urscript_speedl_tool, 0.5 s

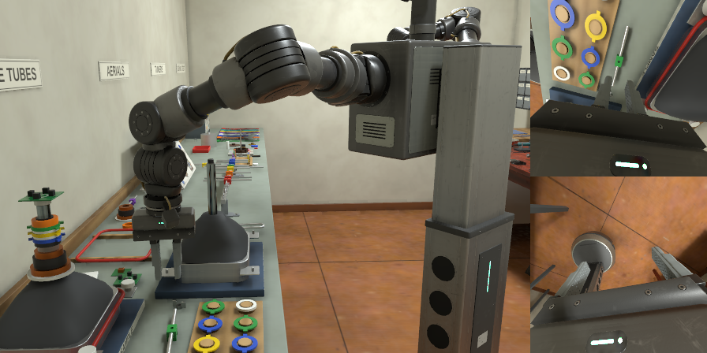R 470 204 1737, 0 100 0, 72 -1 70, 110. L -191 381 834, 0 100 0, -99 0 -12, 25. Base. Camera 516, 0 23 97, 100 2 0

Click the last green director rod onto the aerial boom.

speedl(in_tool([0.000, 0.000, 0.000, 0.00, 0.00, 0.00]), a=5) # right
rq_move(0) # right
speedl(in_tool([0.021, -0.005, 0.094, 0.00, 0.00, 0.00]), a=5) # left
rq_move(198) # left
set_base([0.000, 0.000, 0.000])
